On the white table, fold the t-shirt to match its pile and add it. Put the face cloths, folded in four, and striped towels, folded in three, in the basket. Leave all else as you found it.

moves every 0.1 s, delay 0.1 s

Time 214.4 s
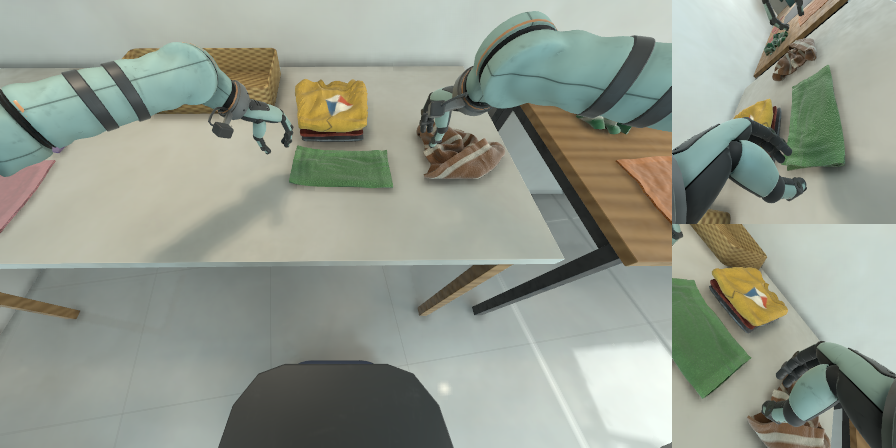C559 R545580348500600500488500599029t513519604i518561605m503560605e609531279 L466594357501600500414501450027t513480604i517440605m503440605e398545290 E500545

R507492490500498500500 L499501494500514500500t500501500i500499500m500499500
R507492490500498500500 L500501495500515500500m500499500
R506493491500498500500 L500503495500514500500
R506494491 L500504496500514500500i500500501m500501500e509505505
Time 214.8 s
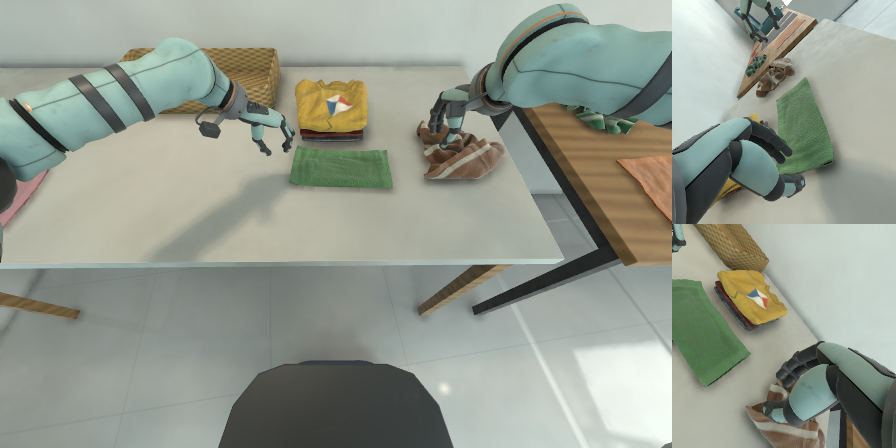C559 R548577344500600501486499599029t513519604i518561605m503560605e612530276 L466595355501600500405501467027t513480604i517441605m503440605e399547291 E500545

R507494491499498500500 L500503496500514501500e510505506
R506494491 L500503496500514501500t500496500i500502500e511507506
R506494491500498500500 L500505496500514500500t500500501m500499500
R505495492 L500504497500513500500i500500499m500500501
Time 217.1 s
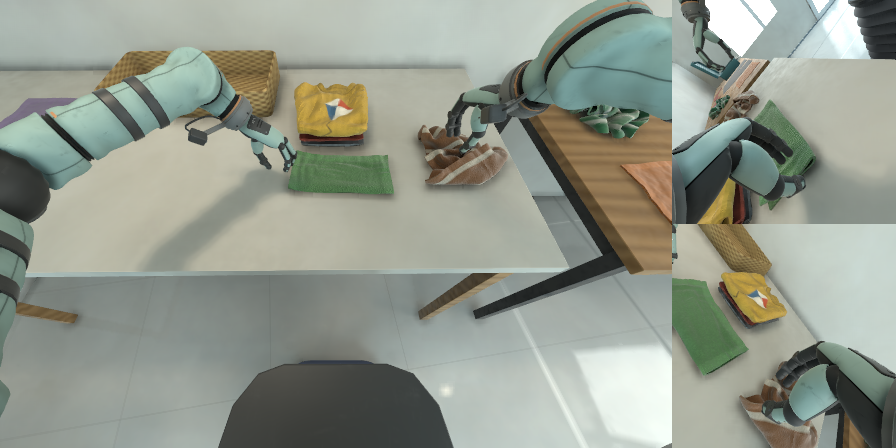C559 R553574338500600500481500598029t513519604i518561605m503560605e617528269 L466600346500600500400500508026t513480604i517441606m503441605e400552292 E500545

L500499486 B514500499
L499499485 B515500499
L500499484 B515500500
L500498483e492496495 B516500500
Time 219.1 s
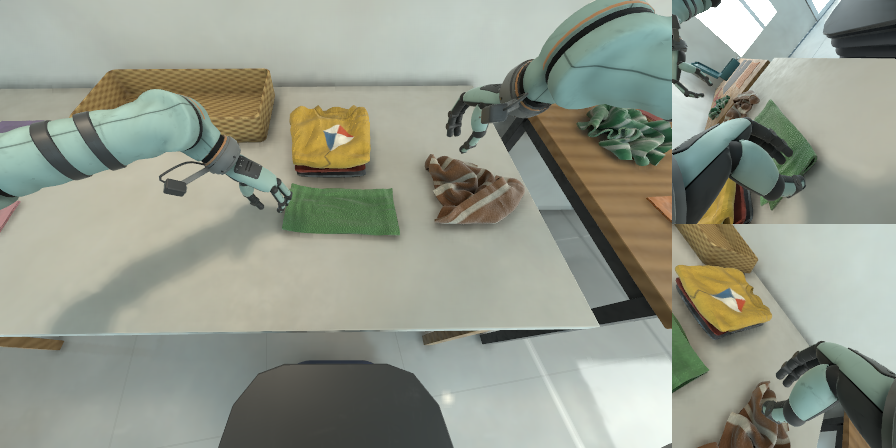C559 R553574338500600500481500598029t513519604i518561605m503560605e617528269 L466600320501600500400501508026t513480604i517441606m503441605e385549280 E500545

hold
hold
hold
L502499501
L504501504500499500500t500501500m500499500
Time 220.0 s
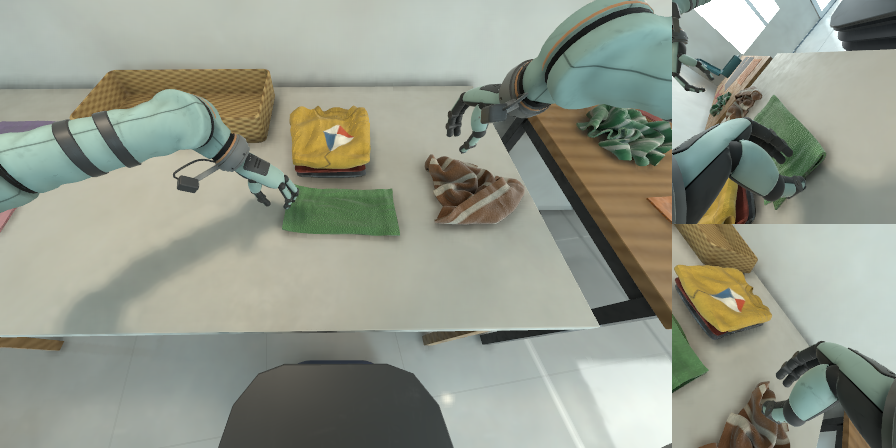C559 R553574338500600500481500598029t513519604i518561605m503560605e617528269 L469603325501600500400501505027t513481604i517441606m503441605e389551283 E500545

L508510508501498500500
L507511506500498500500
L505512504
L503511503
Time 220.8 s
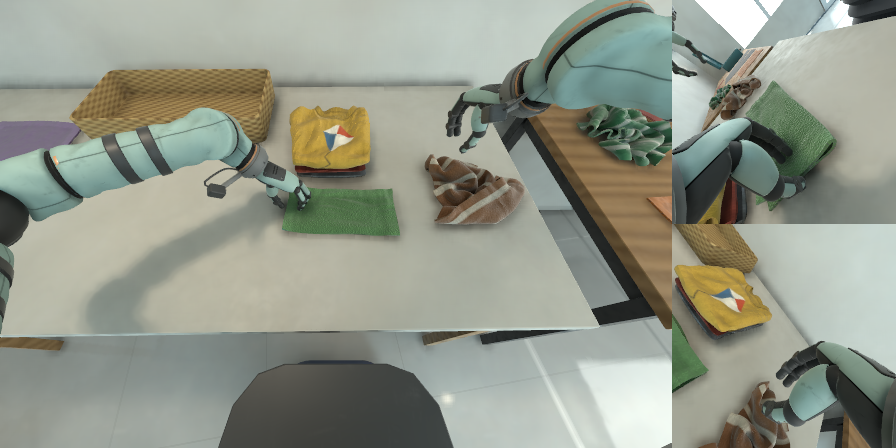C559 R553574338500600500481500598029t513519604i518561605m503560605e617528269 L473612329500600500400500503028t513481604i517440606m503441605e394557286 E500545

hold
L500499499
L500500499
hold
L499500499
hold
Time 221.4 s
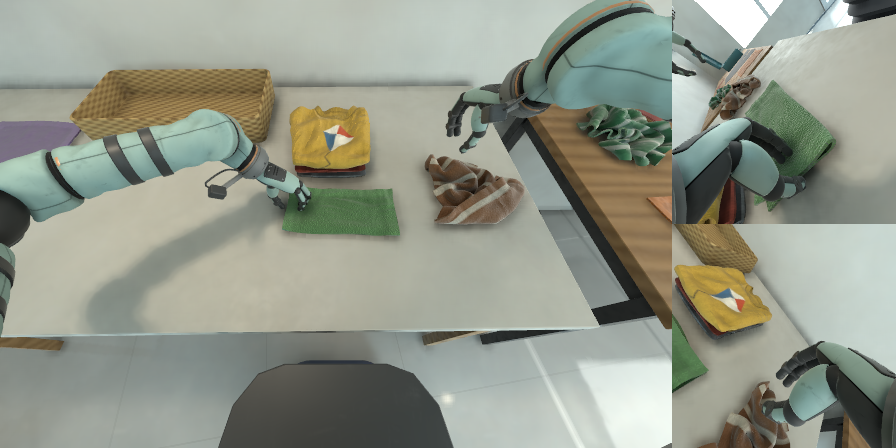C559 R553574338500600500481500598029t513519604i518561605m503560605e617528269 L473612329501600500400501503028t513481604i517440606m503441605e394558286 E500545

L500500499i500500499
Lt500497500i500503499m500501500
L501500499t501491498i500508498m500503499
L501500499t500498500i500502500m500501500
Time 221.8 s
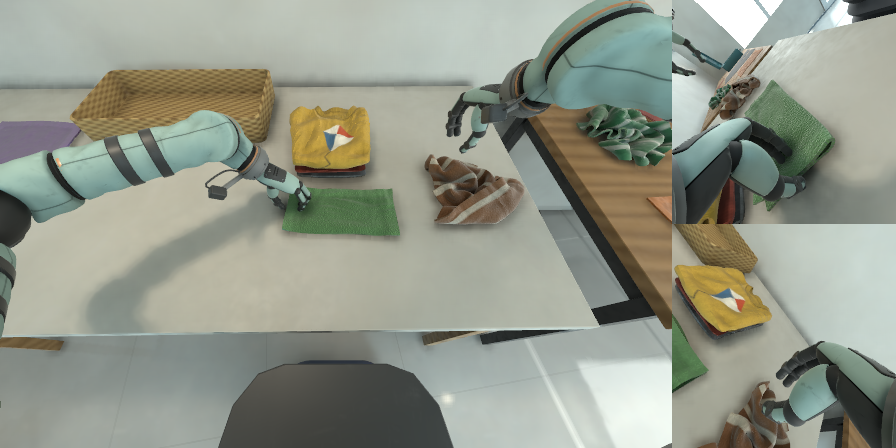C559 R553574338500600500481500598029t513519604i518561605m503560605e617528269 L473613329501600500400501503025t513479604i517441605m503441605e394558286 E500545

L501500499t501486496i500508498m500505499
Lt503471487i499518493m500510496
L501500499t506459474i499528486m501516493
L501500499t505467477i500524487m501514494
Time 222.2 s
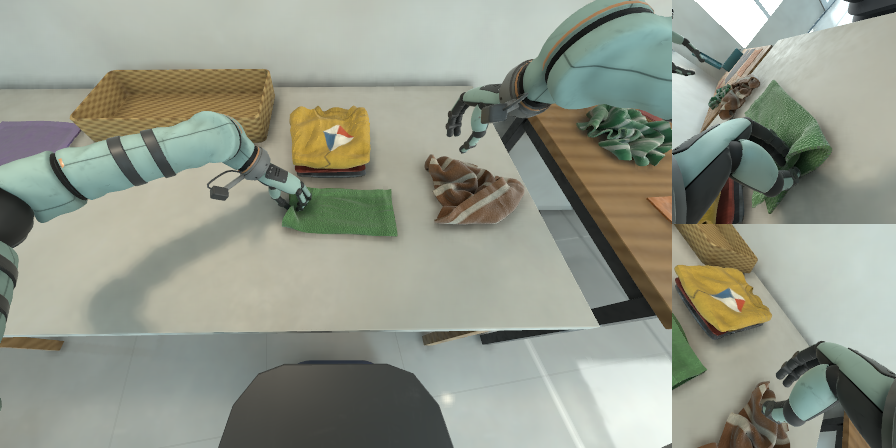C559 R553574338500600500481500598029t513519604i518561605m503560605e617528269 L474613329501600500400501503001t514464600i517451602m503449602e395558287 E500545

L501500499
L501501499i499525487m500512496
L501501499t505468476i499526486m500513495
L501500499t505467475i499527485m500514494
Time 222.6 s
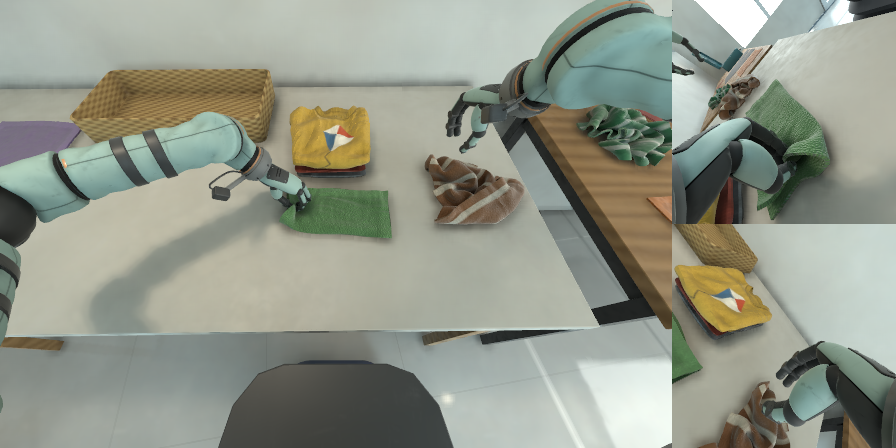C559 R553574338500600500481500598029t513519604i518561605m503560605e617528269 L475613329501600500400501503000t515463600i517451603m504451603e395558287 E500545

L502501499t505466475i499527485
Lt505465474i498528484m499514493
L501501499m499515493
hold
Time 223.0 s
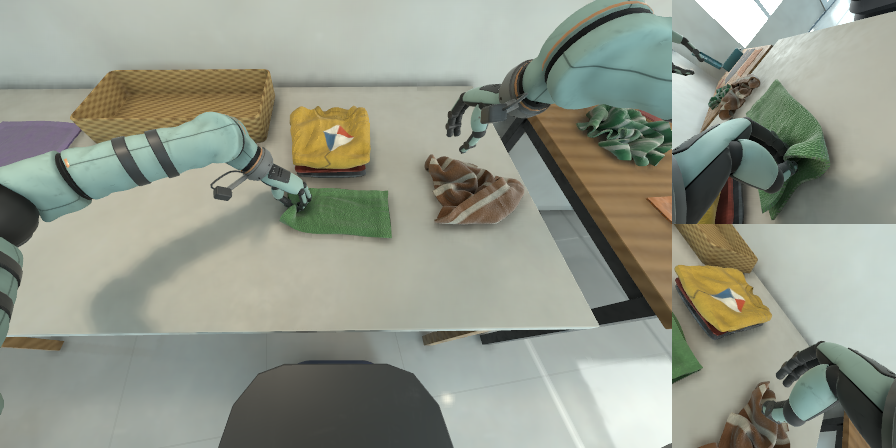C559 R553574338500600500481500598029t513519604i518561605m503560605e617528269 L475613329501600500400501503000t515463601i518451604m502454603e396558288 E500545

L501502499t505464473i498530483
hold
L500501498t505464472
Lt506463471i498531481m502508496
hold
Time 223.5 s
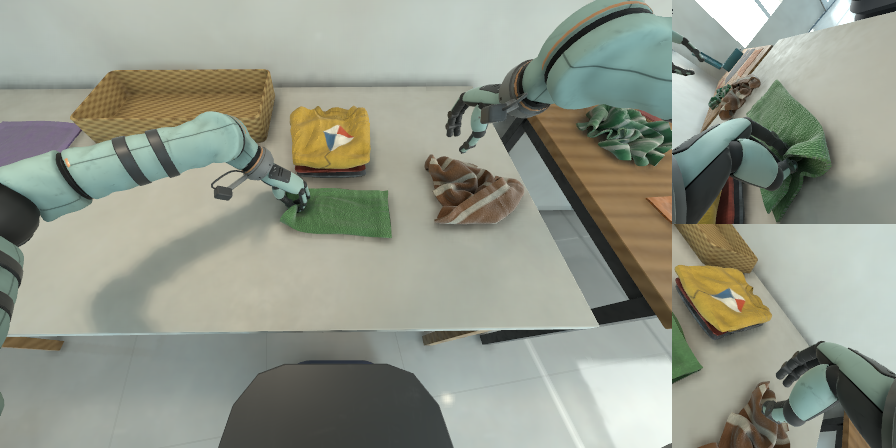C559 R553574338500600500481500598029t513519604i518561605m503560605e617528269 L475613329501600500400501503000t515462601i518451605m503461601e396558287 E500545

Li498532481
hold
Lt506463471m501508496
L500498499
L501497499i498532480m501508495
L502494499m500509494
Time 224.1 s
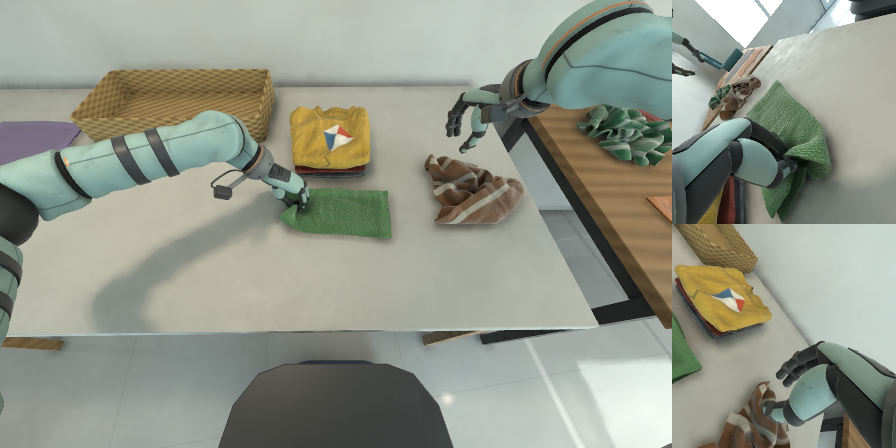C559 R553574338500600500481500598029t513519604i518561605m503560605e617528269 L476613329500600500400500503000t515462602i518451605m504460602e396558288 E500545

L503489499i497533480
L505485499
L506482499
L507482498t505462470i497533479
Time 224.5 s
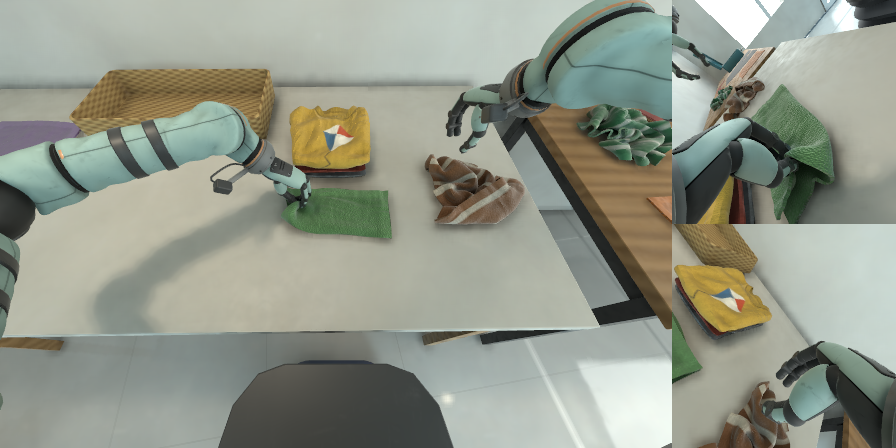C559 R553574338500600500481500598029t513519604i518561605m503560605e617528269 L478607329500600500400500503000t516461602i518451606m504464600e397555288 E500545

L509482498m500506497
L510484499i497535478
L510486499i497537477
L508489498t506465471
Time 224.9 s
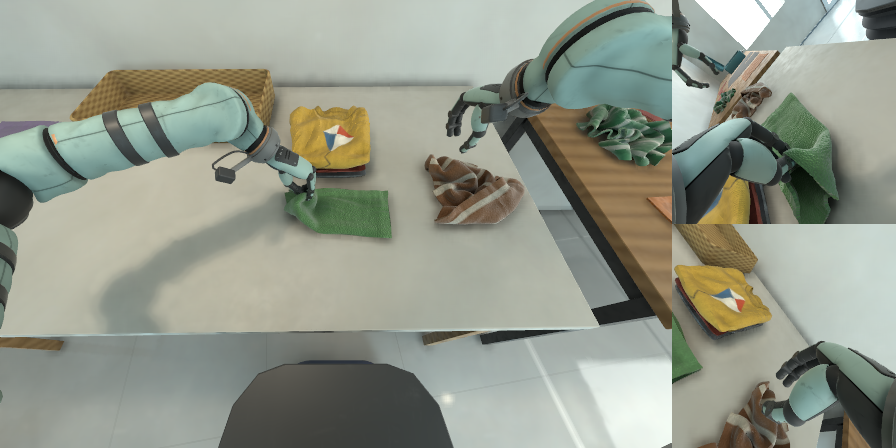C559 R553574338500600500481500598029t513519604i518561605m503560605e617528269 L481601329500600500400500503000t514458601i518449606m504469597e398552290 E500545

L506491498
L504494499
Li497538477m500501500
hold
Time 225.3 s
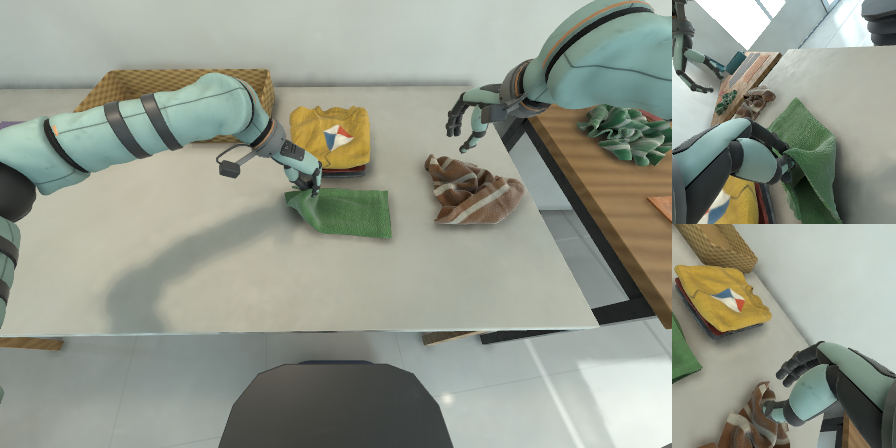C559 R553574338500600500481500598029t513519604i518561605m503560605e617528269 L484598329500600500400500503000t514457601i518448607m504469597e400551291 E500545

Lt506465470
hold
hold
hold
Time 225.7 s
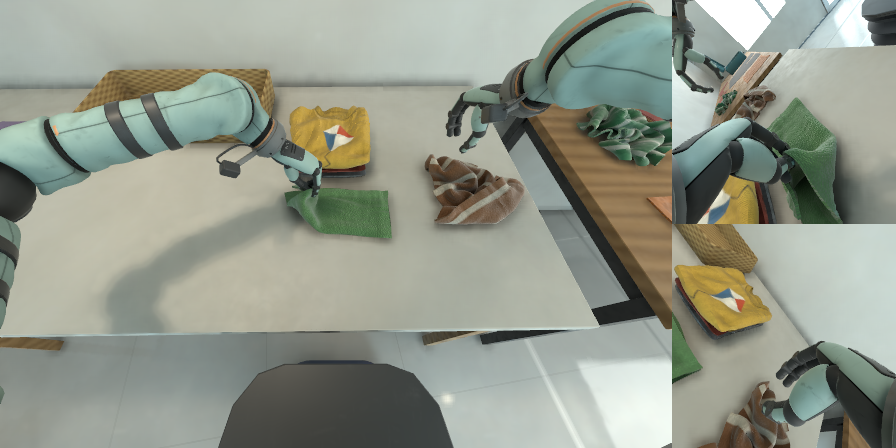C559 R553574338500600500481500598029t513519604i518561605m503560605e617528269 L484598329500600500400500503000t514457601i518448607m504469597e400551291 E500545

L497500499
L494502499
L491503499
L488505499
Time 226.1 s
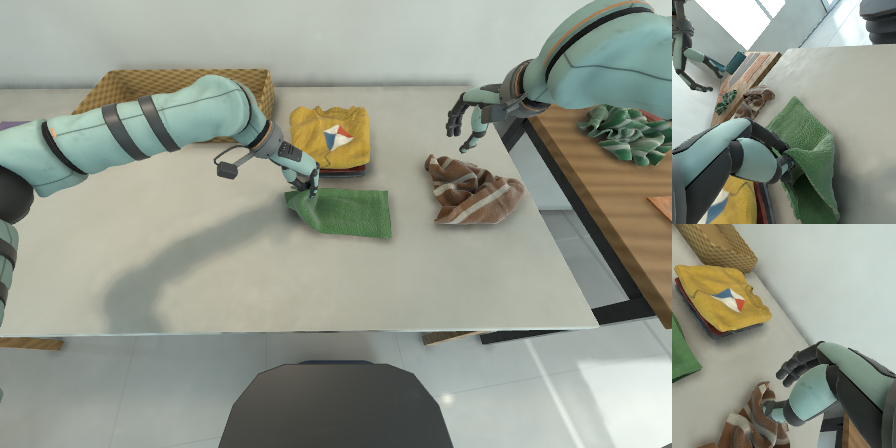C559 R553574338500600500481500598029t513519604i518561605m503560605e617528269 L482599329500600500400500503000t514457601i518448607m504469597e399551291 E500545

L487508499
L487510500
L487512499
L488512499
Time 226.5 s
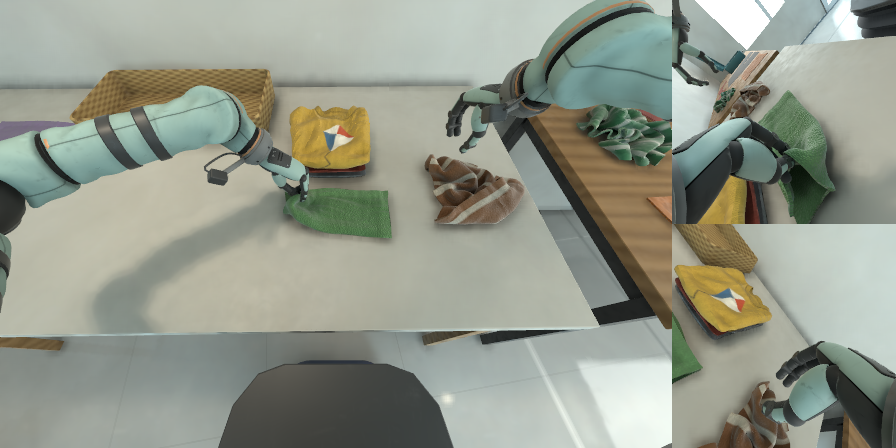C559 R553574338500600500481500598029t513519604i518561605m503560605e617528269 L476605329501600500400501503000t514457601i518448607m504469597e395554288 E500545

L491511499
L493510499
L495509499
L497506499
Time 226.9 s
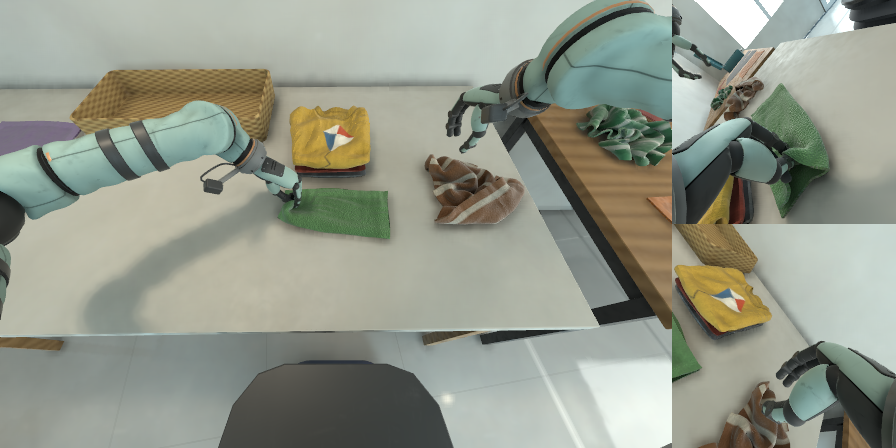C559 R553574338500600500481500598029t513519604i518561605m503560605e617528269 L473610329501600500400501503000t514457601i518448607m504469597e394557286 E500545

hold
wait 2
L499498499t505468474i497536479m500499500
Lt502482490i498526489m500494504
L498498499t499508501i499506497m499485506
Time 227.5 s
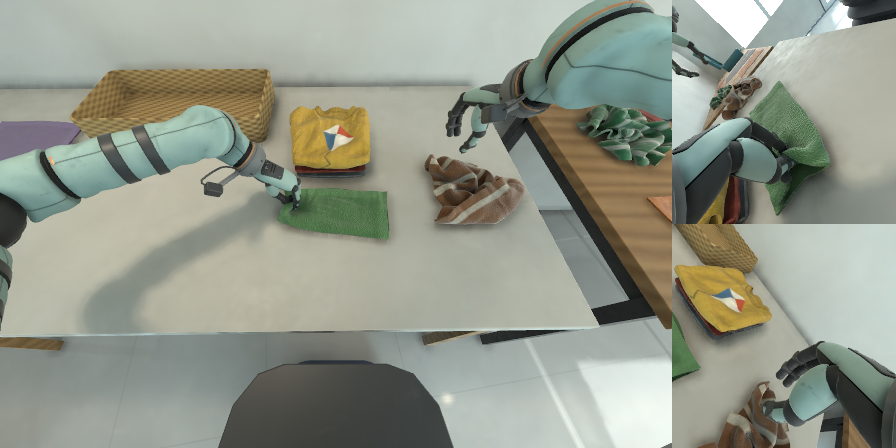C559 R553574338500600500481500598029t513519604i518561605m503560605e617528269 L472611329500600500400500503000t514457601i518448607m504469598e393557286 E500545

L498497498t498511503i500505498m499485507
Lt499518503i500500498m499483505
L499498499t499516504i499503499m499486505
L499498499t500516502i499498499m500482503
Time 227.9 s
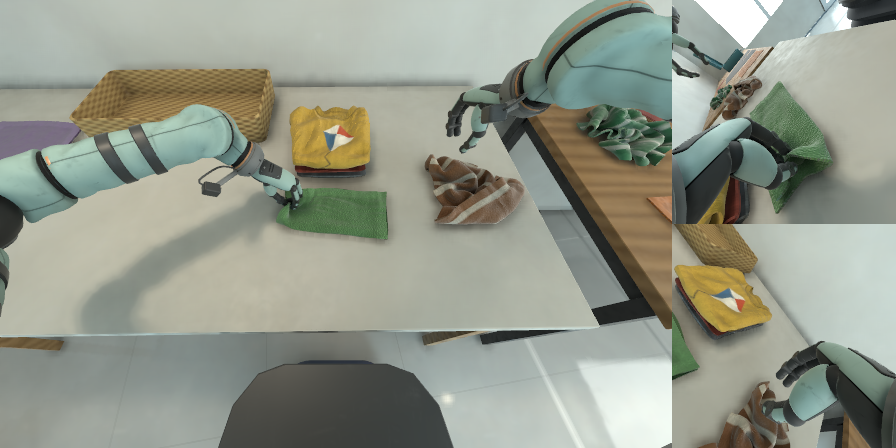C559 R553574338500600500481500598029t513519604i518561605m503560605e617528269 L472610329500600500400501503006t513470604i518447606m503454603e393557286 E500545

L499497499t500504500i499501498m500486502
L499497499t500504499i499496498m500482501
L499498499t500506499i499492498m501480500
L499498499i499491499m501483499
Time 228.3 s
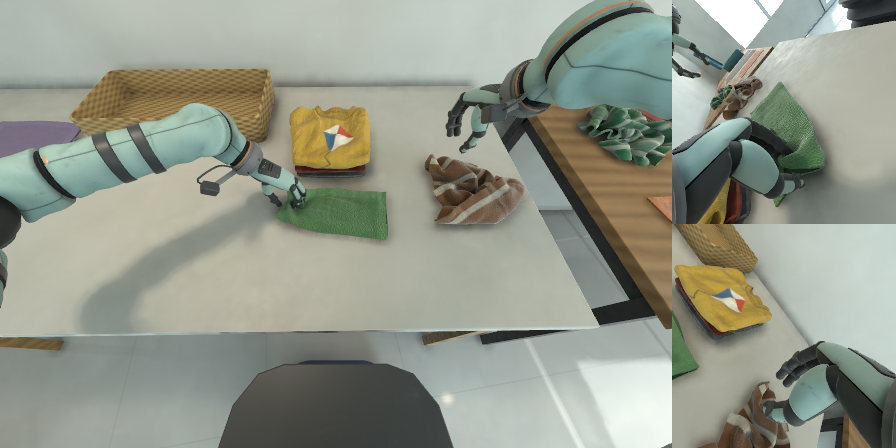C559 R553574338500600500481500598029t513519604i518561605m503560605e617528269 L471610329501600500400501503026t513479604i518442605m503438605e393557285 E500545

Lt500505500i499494499
Li499498500m501496500
Lm501500500
Li499502501m501503501
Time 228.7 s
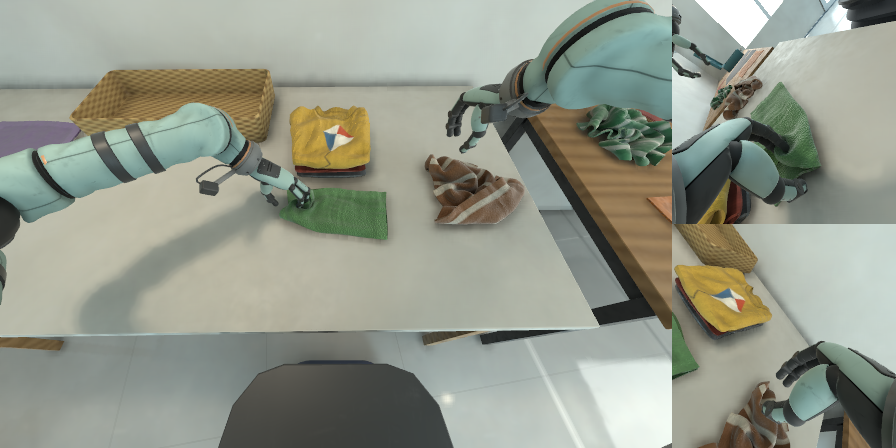C559 R553574338500600500481500598029t513519604i518561605m503560605e617528269 L471610329501600500400501503043t513485604i517433604m503427604e393557285 E500545

Li500503501m501505501
Li500503501m501506501
Li500503500m501506500
Lm500506500
L496498499m500506499
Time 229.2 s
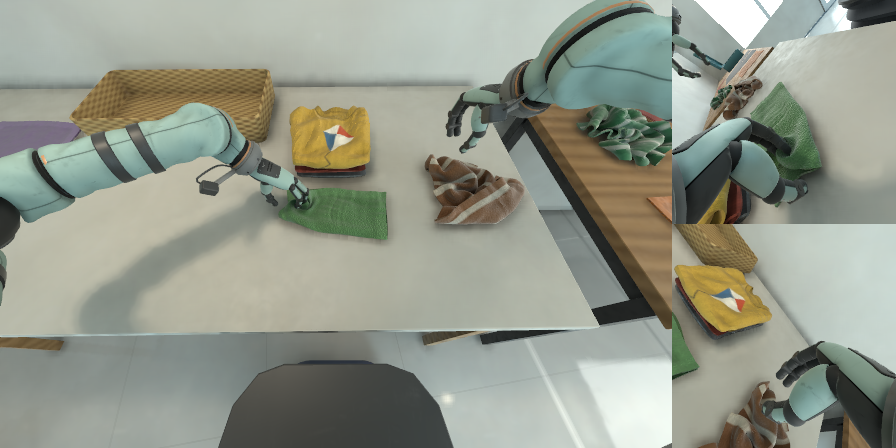C559 R553574338500600500481500598029t513519604i518561605m503560605e617528269 L471610329500600500400501503038t513485604i518437605m504431606e393557285 E500545

L491497499m500506499
L489494499i499498501
L490491499i499497501m501505499
L497483499
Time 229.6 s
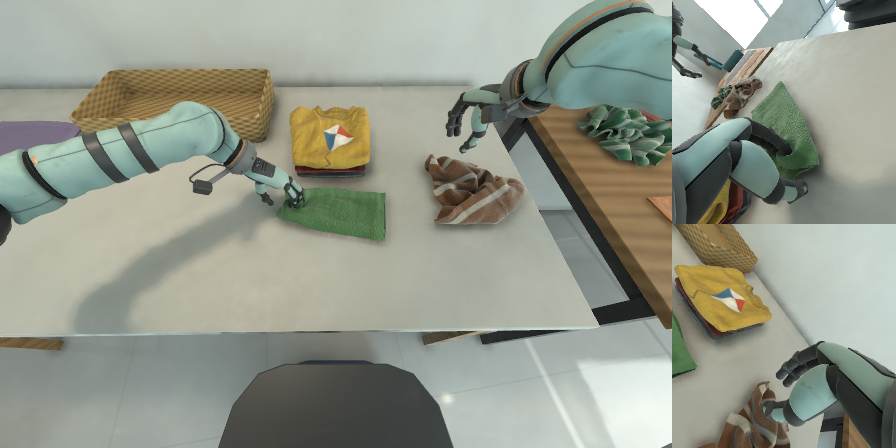C559 R553574338500600500481500598029t513519604i518561605m503560605e617528269 L468608329501600500400501503035t513485604i517439605m503435605e390555283 E500545

L505475499i500496500m501505499e503485505
L512474499
L516478499t500501500i500494500m501504499
L518485499500499500500i500493501
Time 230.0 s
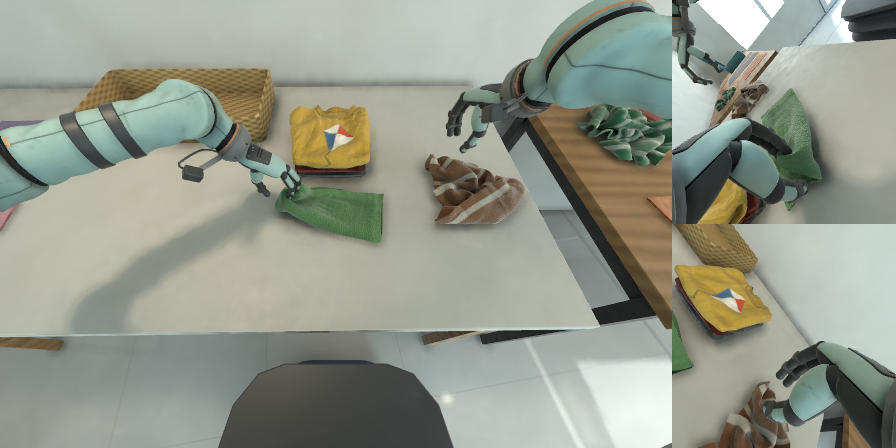C559 R553574338500600500481500598029t513519604i518561605m503560605e617528269 L471599329500600500400500503035t513485604i518439605m503436605e392549286 E500545

L519492499i500492501
L522496498500499500500t500502500i500491500m500503499
L523497498t500501500i499492500
L525497498501499500500t500502500i499492500m500502499
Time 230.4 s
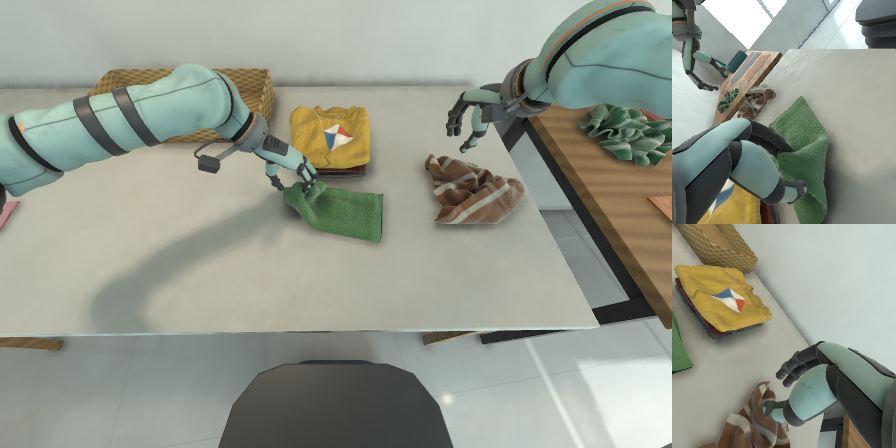C559 R553574338500600500481500598029t513519604i518561605m503560605e617528269 L478596329500600500400500502038t512486604i518436605m503435605e396549289 E500545

L528497498m501501500
L528497498500499500500t500502500i499495500m501499500
L525498498500499500500m501498500
L521498498i499498500
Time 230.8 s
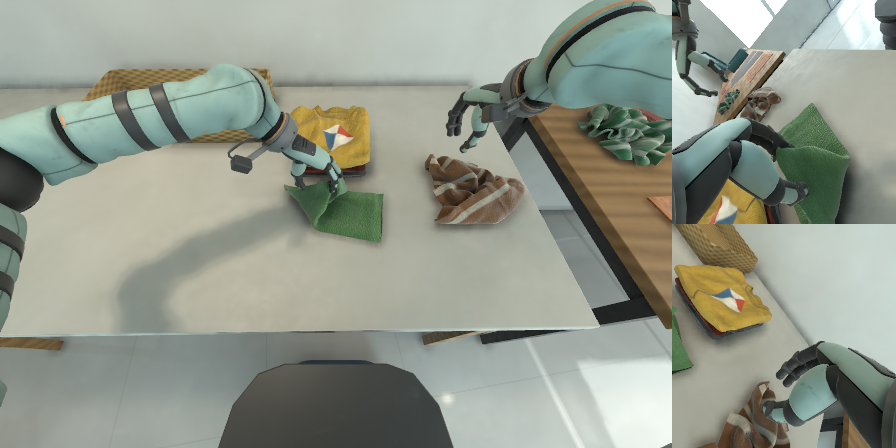C559 R553574338500600500481500598029t513519604i518561605m503560605e617528269 L492595328499600500400499500043t512488604i518429606m503435605e406548295 E500545

L515498498501499500500m501499500
L508499499i499501500
Li499502500m501499500
Li499503500
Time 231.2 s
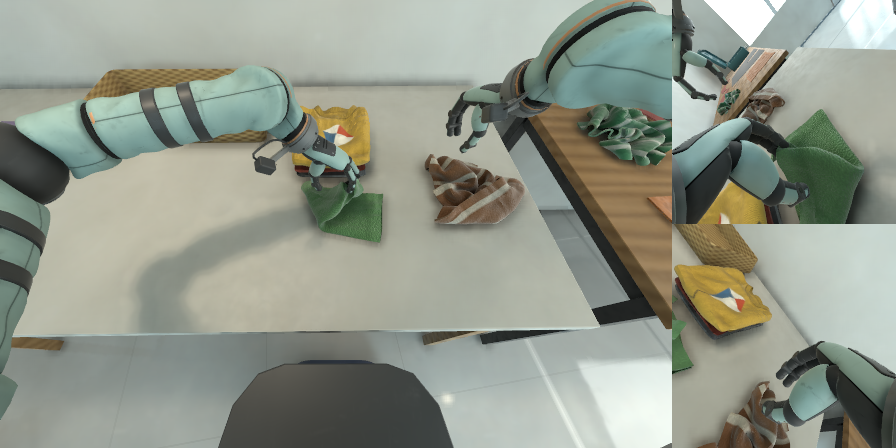C559 R553574338500600500481500598029t513519604i518561605m503560605e617528269 L497595328499600500400499499045t512488604i518428606m503433605e410548296 E500545

L499498499i499504500
hold
Li499505499m501498500
hold
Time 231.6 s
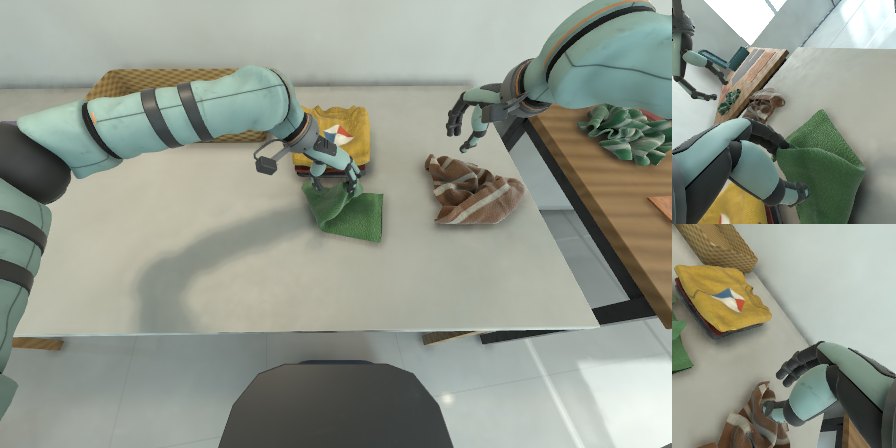C559 R553574338500600500481500598029t513519604i518561605m503560605e617528268 L497595328499600501400499499044t512488604i518429605m504434605e410548296 E500545

Li499505499
Li499505500m501496501
Li499505500
Li499506500m500495501
